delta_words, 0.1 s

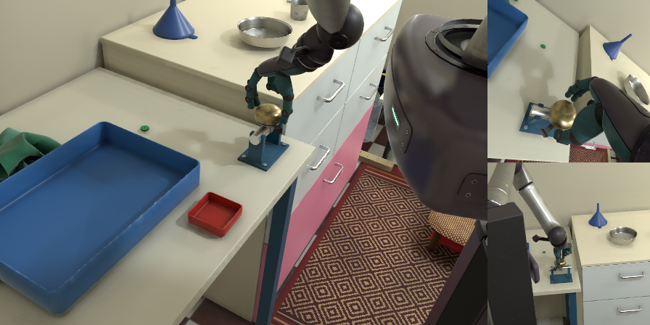R 86 484 812, 0 100 0, -73 0 69, 64, tips 15 7 124, 24 87 126, 6 87 125, -10 41 66, -21 39 60. Camera 1373, 4 61 79, 100 -7 0

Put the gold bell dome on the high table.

R right 1 near 1 cw 34 close 1t500500500i500501500m500500500r500500499l500500500
